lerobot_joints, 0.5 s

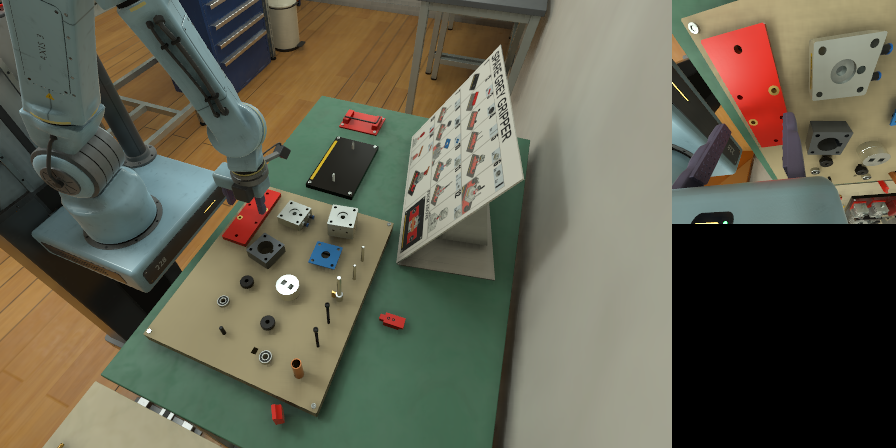R joints -13 20 7 141 -13 22 110, 361 103 44, 1 0 -100, 100 1 1, 64. Torso joints 522. Base. Camera 712 -303 602, -26 58 -77, 92 38 -2
{"j1.pos": -13.2, "j2.pos": 19.9, "j3.pos": 6.7, "j4.pos": 140.8, "j5.pos": -12.9, "j6.pos": 22.2, "j7.pos": 110.4, "grip.pos": 89, "t1.pos": 522.0, "forward.pos": 0.0, "left.pos": 0.0, "turn_left.pos": 0.0}

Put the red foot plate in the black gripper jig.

{"j1.pos": -15.8, "j2.pos": 24.8, "j3.pos": 4.4, "j4.pos": 141.1, "j5.pos": -12.3, "j6.pos": 16.1, "j7.pos": 113.9, "grip.pos": 89, "t1.pos": 522.0, "forward.pos": -0.1, "left.pos": -0.2, "turn_left.pos": 0.0}
